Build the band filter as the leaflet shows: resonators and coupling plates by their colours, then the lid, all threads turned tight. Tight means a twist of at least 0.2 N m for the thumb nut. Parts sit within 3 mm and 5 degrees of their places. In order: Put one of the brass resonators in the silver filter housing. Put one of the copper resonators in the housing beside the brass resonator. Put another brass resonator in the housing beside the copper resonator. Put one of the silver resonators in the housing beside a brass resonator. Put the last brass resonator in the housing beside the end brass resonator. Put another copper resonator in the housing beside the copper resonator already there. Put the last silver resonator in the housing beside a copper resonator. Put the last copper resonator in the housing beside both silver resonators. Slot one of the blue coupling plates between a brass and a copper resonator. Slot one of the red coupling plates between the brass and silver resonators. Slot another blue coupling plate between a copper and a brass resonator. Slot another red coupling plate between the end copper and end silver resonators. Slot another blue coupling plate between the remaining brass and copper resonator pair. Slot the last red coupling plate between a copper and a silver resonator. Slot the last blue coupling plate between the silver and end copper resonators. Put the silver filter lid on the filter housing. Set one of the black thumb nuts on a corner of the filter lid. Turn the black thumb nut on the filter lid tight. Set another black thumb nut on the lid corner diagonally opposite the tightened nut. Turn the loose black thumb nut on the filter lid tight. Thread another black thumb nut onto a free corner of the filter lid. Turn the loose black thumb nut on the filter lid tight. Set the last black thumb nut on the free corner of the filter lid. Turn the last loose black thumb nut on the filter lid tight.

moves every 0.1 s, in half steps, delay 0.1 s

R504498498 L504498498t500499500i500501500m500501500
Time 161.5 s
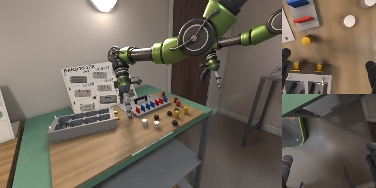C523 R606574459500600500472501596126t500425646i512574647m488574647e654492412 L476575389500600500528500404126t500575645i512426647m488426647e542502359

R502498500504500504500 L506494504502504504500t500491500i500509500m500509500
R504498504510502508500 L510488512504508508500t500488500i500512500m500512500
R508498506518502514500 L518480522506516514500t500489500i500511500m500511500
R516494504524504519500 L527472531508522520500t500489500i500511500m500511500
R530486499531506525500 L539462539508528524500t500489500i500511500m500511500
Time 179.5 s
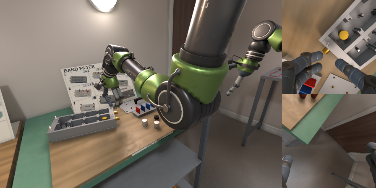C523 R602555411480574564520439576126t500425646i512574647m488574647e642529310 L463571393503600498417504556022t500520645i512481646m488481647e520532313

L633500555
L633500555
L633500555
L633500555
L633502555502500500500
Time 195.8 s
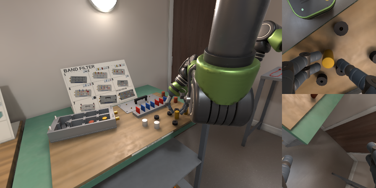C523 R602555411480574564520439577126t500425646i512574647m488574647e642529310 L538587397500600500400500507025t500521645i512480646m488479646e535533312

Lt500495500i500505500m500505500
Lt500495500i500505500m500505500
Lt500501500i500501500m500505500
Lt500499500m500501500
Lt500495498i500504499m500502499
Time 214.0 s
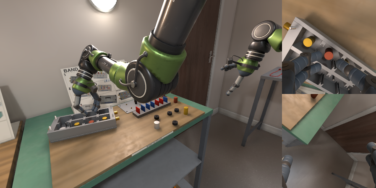C523 R602555411480574564520439576126t500425646i512574647m488574647e642529310 L436572380502600499433501426024t500521645i512480647m488480646e505525328

L649500531500534500500
L649498531500534500500
L649498531500534498500
L649498531500536498500
L647500531502536500500
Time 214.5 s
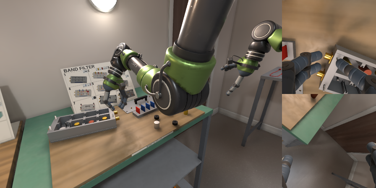C523 R602555411480574564520439576126t500425646i512574647m488574647e642529310 L468572387501600498416500445024t500521645i512480647m488480646e519530321

L649500529502536500500
L649500529502534500500
L649500529500534498500
L647500531500534498500
L647500531500534498500
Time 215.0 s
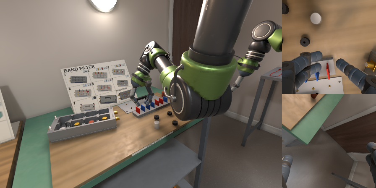C523 R602555411480574564520439576126t500425646i512574647m488574647e642529310 L495572393500600499406500465024t500521645i512480647m488480646e528532317

L647500531502534500500
L647498531502532500500
L647500531502530498500
L645500529500528498500
L637506527500526498500
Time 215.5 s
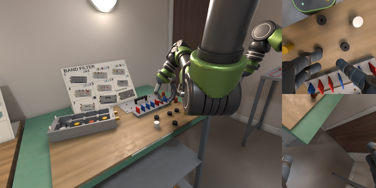C523 R602555411480574564520439576126t500425646i512574647m488574647e642529310 L527572401499600499401499489024t500521645i512480647m488480646e534531319

L623512523500524498500
L596522518502520498500
L568530513502514498500
L540524507
L520514502500504500500
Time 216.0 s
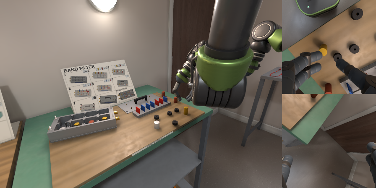C523 R602555411480574564520439577126t500425646i512574647m488574647e642529310 L550575406500600499400500505024t500521645i512480647m488480646e541529324

hold
L500500498500502500500
hold
hold
L500500498
hold
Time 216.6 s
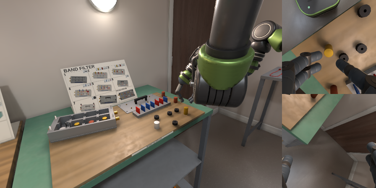C523 R602555411480574564520439577126t500425646i512574647m488574647e642529310 L552577407500600499400500507024t500521645i512480647m488480646e541529325

L500502498t500505500i500496500m500496500
L500518496502500500500
L498536494
L498546492502500498500
L498544494
L498538496
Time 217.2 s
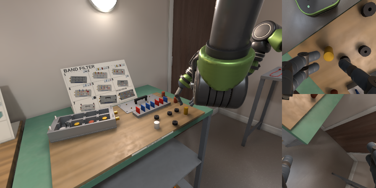C523 R602555411480574564520439577126t500425646i512574647m488574647e642529310 L552582406500600500400500507033t500526645i512476647m488476646e541529324

L500530498
L500520498
hold
hold
hold
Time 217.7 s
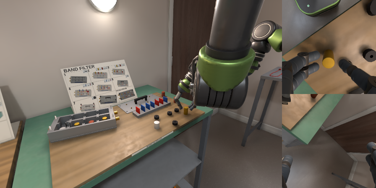C523 R602555411480574564520439577126t500425646i512574647m488574647e642529310 L552587406501600500400500507033t500526645i512476647m488476646e541529323

hold
hold
hold
L498500498
L496500498
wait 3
Lt500496500i500505500m500504500
Li500506500
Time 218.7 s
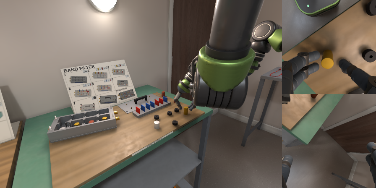C523 R602555411480574564520439577126t500425646i512574647m488574647e642529310 L551588406501600500400501507033t500526645i512476647m488476646e541529323

Lt500495500m500504500
Lt500495500i500506499m500504500
Lt500496500i500506499m500504500
Lt500495500i500505500m500504500
Lt500496500i500505500m500504500
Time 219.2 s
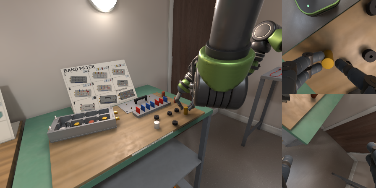C523 R602555411480574564520439577126t500425646i512574647m488574647e642529310 L551588406501600500400501507018t500519645i512484646m488482646e541529323

Lt500495500i500499500m500504500
Lt500501500i500499500m500505500
Lt500498499i500503499m500501500
Lt500494498i500508498m500504499
Lt500493497i500507498m500503498
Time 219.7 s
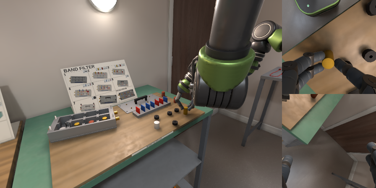C523 R602555411480574564520439577126t500425646i512574647m488574647e642529310 L551588406501600500400501507015t500517646i512485647m488485647e541529323

L500496496t500492497m500504498
L500480496i500506498m500505498
L498458496
L488432498
L470414497
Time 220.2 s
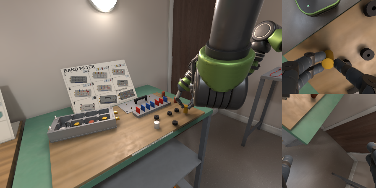C523 R602555411480574564520439577126t500425646i512574647m488574647e642529310 L551584406501600500400501507013t500516645i512486647m488485646e541530323

L438416495t500492498i500507498m500506498
L406428494t500491497i500508497
L380452492t500490496i500509497m500507497
L364472491
L356486491500500502500
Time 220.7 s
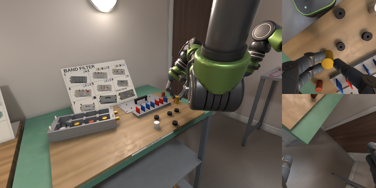C523 R602555411480574564520439577126t500425646i512574647m488574647e642529310 L536570406501600500400501507012t500515645i512486647m488485646e537530322

L354494491
L354496491
L354498491
L354498491
L354498491
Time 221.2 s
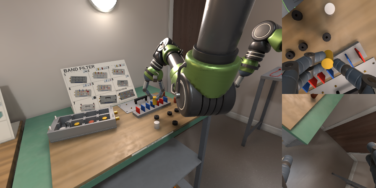C523 R602555411480574564520439577126t500425646i512574647m488574647e642529310 L507570404501600500400501507012t500515645i512486647m488485646e530531319

L354498491
L354498491
L354498491
L354498491
L356496493
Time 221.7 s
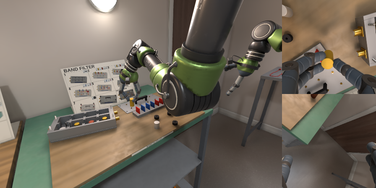C523 R602555411480574564520439577126t500425646i512574647m488574647e642529310 L478570403501600500400501507012t500515645i512486647m488485646e523530321

L358498491
L368500493
L380502492
L402510492
L426514494
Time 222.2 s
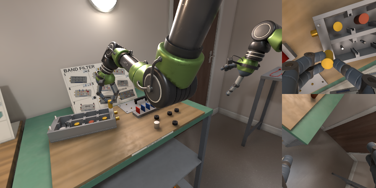C523 R602555411480574564519439577126t500425646i512574647m488574647e642529310 L451570402501600500400501507012t500515645i512486647m488485646e513527326

L456512495
L478506496
hold
hold
L502498500500498502500t500492497i500510496
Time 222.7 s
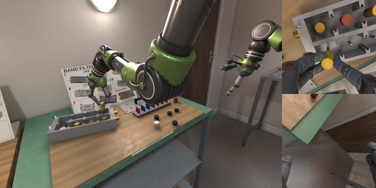C523 R602555411480574564519439576126t500425646i512574647m488574647e642529310 L443572401500600500400500507012t500515645i512486647m488485646e509525328

hold
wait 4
L502496498
L504496498
hold
hold
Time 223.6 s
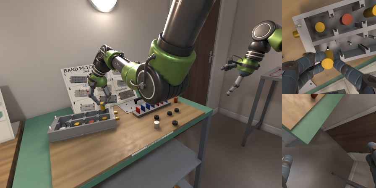C523 R602555411480574564519439576126t500425646i512574647m488574647e642529310 L443572401500600500400500506012t500515645i512486647m488485646e509525328

hold
L502518500502502498500
L500538500502502496500
L500548500
L500542500
L502530500
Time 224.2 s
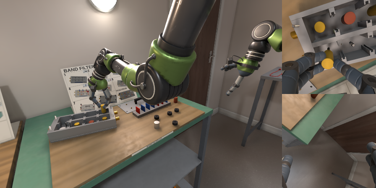C523 R602555411480574564520439576126t500425646i512574647m488574647e642529310 L444577401501600501400501507012t500515645i512486647m488485646e509526328

L502522498
L502514498
hold
hold
hold
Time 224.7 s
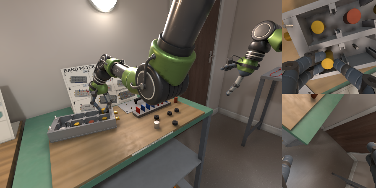C523 R602555411480574564520439576126t500425646i512574647m488574647e642529310 L444582401502600501400501507012t500515645i512486647m488485646e509526328

hold
Lt500496499i500505498m500504499
Lt500501500i500501500m500501500
Lt500501500i500498500m500498500
Lt500502500i500497500m500497500
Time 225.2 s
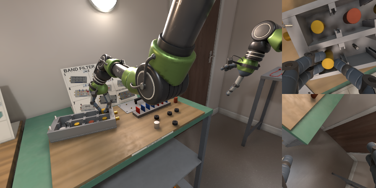C523 R602555411480574564519439576126t500425646i512574647m488574647e642529310 L443582401501600501400501507014t500516645i512486647m488485646e509526328

hold
Li500497500
Lt500501500i500497500
Lt500502500m500499500
L502488498
L502468498
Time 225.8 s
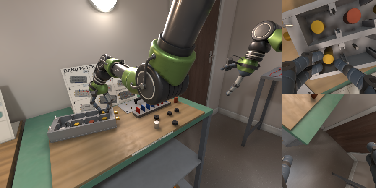C523 R602555411480574564520439576126t500425646i512574647m488574647e642529310 L443582401501600501400501507020t500519645i512481647m488482646e509526328

L514450504
L536440511
L569446525
L599460536
L621476543
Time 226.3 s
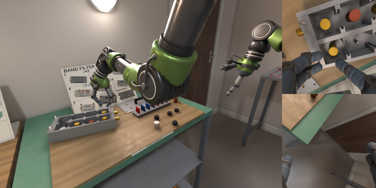C523 R602555411480574564519439576126t500425646i512574647m488574647e642529310 L448574403501600501400501507022t500520645i512481647m488481646e510526328

L633490549
L637496551
L639500551500500500500
L637500551
L637500551
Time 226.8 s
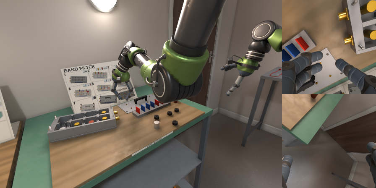C523 R602555411480574564520439576126t500425646i512574647m488574647e642529310 L473571413501600501400501507022t500520645i512481647m488481646e519526331

L637500551498500500500
L639500551
L639500551
L639500551
L639500549
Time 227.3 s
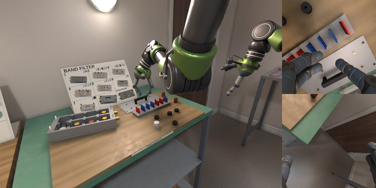C523 R602555411480574564520439576126t500425646i512574647m488574647e642529310 L500571424500600500400500507022t500520645i512481647m488481646e527524337

L637500549
L637500551
L635502549500500500500
L629506547
L619512544
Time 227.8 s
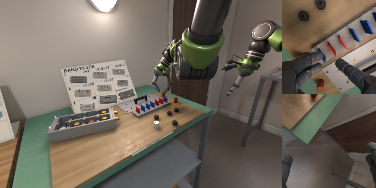C523 R602555411480574564520439576126t500425646i512574647m488574647e642529310 L525572434500600500400500507022t500520645i512481647m488481646e536518348

L599522534
L573534524
L544534513
L522522506
hold
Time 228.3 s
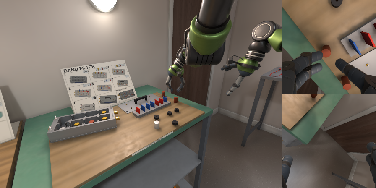C523 R602555411480574564520439577126t500425646i512574647m488574647e642529310 L545576442500600499400500507022t500520645i512481647m488481646e545510357

L502502498
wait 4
L498498498
L496498498
hold
hold
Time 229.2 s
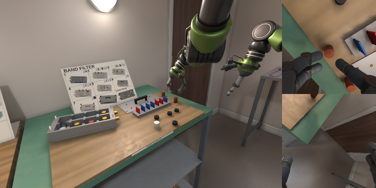C523 R602555411480574564520439577126t500425646i512574647m488574647e642529310 L547578442500600500400500507022t500520645i512481647m488481646e545509358

hold
L498518496t500505500i500496500m500495500
L498538496i500495500m500494500
L498548496t500505500
L498546498
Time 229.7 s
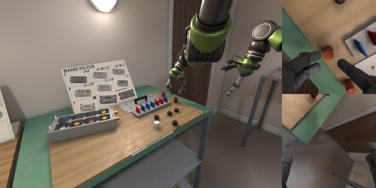C523 R602555411480574564520439577126t500425646i512574647m488574647e642529310 L547582442500600500400500507030t500524645i512477647m488477646e545509358

L500538498502500500500t500501500
L500530496
L500518496
hold
hold
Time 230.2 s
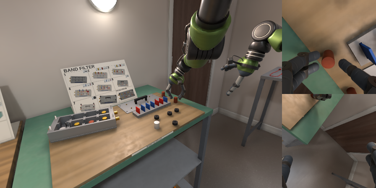C523 R602555411480574564520439577126t500425646i512574647m488574647e642529310 L547589442500600500400500507033t500526645i512476647m488475646e546507360

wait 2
Lt500495500i500506500m500504500
hold
Lt500495500m500504500
Lt500495500i500506500m500504500
Lt500495500i500506500m500504500
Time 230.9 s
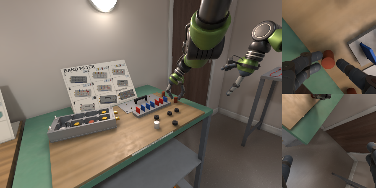C523 R602555411480574564520439577126t500425646i512574647m488574647e642529310 L547589442500600500400500507024t500521645i512481647m488479646e546507360

Lt500495500i500506500m500504500
Lt500501500i500501499m500504500
Lt500501500i500500499m500504500
Lt500499499i500502499m500499500
Lt500493498i500506499m500501499
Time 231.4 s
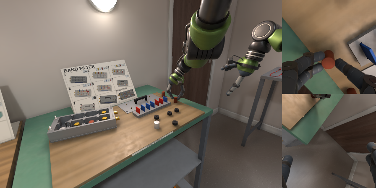C523 R602555411480574564520439577126t500425646i512574647m488574647e642529310 L547589442500600500400500507018t500519646i512484647m488484646e546507360

Lt500490497i500508498m500503499
Lm500505498
L498488498i500508497m500506498
L498468498
L494444496
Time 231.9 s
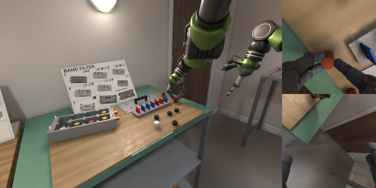C523 R602555411480574564520439577126t500425646i512574647m488574647e642529310 L547589442500600500400500507015t500517645i512485647m488484646e546507360

L488420492t500492497
L468408483500498500500t500491497i500509497m500506498
L439406473i500510497m500507498
L409424462t500490496
L385448454500498500500
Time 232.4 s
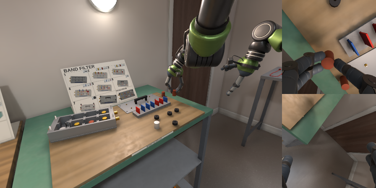C523 R602555411480574564520439577126t500425646i512574647m488574647e642529310 L543574441500600501400500506015t500516645i512485647m488484646e543512355

L373472449i500510496
L367488447500496502500m500508497
L365494445
L363498445500496502500
L363498445
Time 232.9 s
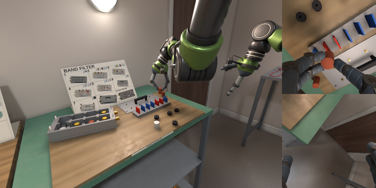C523 R602555411480574564520439577126t500425646i512574647m488574647e642529310 L518568432500600501400500505014t500516645i512485647m488484646e533521344

L365498447498496500500
L365498447
L365498447
L365498445500498502500
L365498445500496502500
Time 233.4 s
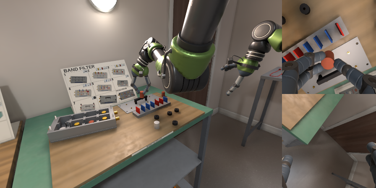C523 R602555411480574564520439577126t500425646i512574647m488574647e642529310 L491568421500600500400500503014t500516645i512485647m488484646e524524336

L365498445
L367498447
L367496447500496500500
L365496447
L365496447
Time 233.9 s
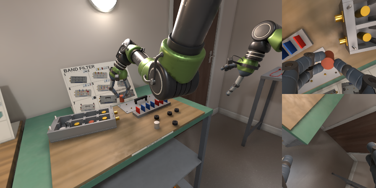C523 R602555411480574564520439577126t500425646i512574647m488574647e642529310 L465568411500600500400500501014t500516645i512485647m488484646e516525332

L367498447502498502500
L373502449
L385508452500498502500
L405518460500498502500
L429530469
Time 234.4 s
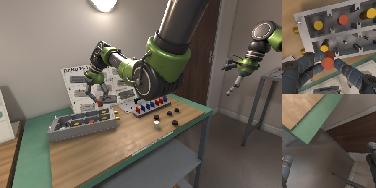C523 R602555411480574564519439576126t500425646i512574647m488574647e642529310 L438569401500600500400500499014t500516645i512485647m488484646e506524331

L456530481
L478520490
L492508494
hold
hold
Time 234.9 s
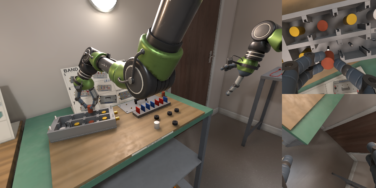C523 R602555411480574564519439576126t500425646i512574647m488574647e642529310 L429574397500600500400500498014t500516645i512485647m488484646e502522331

hold
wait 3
L504496500
hold
hold
hold
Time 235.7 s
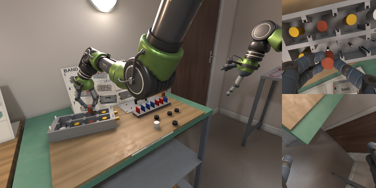C523 R602555411480574564519439576126t500425646i512574647m488574647e642529310 L429574397500600500400500498014t500516645i512485647m488484646e502522330

hold
L502518498498498496500
L502536498498498492500
L502542498
L502538498
L502528498
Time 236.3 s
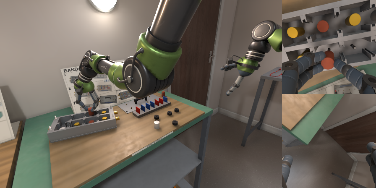C523 R602555411480574564519439576126t500425646i512574647m488574647e642529310 L429578397503600499400503498014t500516645i512485647m488484646e501522331

L502520498
L502510498500500500500
hold
hold
hold
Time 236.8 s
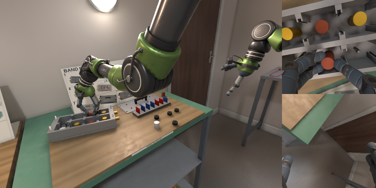C523 R602555411480574564519439576126t500425646i512574647m488574647e642529310 L429582397503600499400503498014t500516645i512485647m488484646e501521332

hold
Lt500495499i500505498m500504499
Lt500501500i500501500m500501500
L502498498t500501500i500499500m500498500
Lt500502500i500497500m500497500
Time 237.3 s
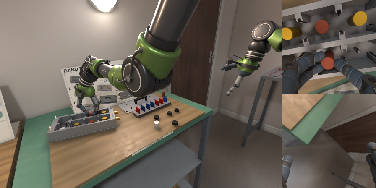C523 R602555411480574564519439576126t500425646i512574647m488574647e642529310 L429582397503600499400503498015t500517645i512485647m488484646e501521332

Lt500502500i500497500m500497500
Li500495500
hold
Lt500501500i500498499
L502488498t500501500m500499500
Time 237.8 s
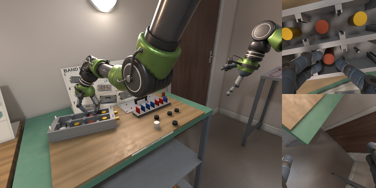C523 R602555411480574564519439576126t500425646i512574647m488574647e642529310 L429582397503600499400503498022t500520645i512481647m488481646e501521332

L502470498
L514452496
L534440491
L566444485500498500500
L596458478
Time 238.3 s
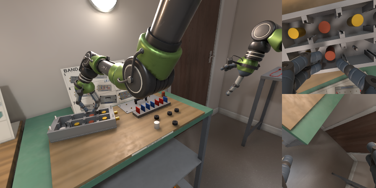C523 R602555411480574564519439576126t500425646i512574647m488574647e642529310 L430577396503600499400503497024t500521646i512480646m488480646e502522331

L619476474500496502500
L633490469
L637496467500496502500
L639500467500496500500
L639502467500496500500
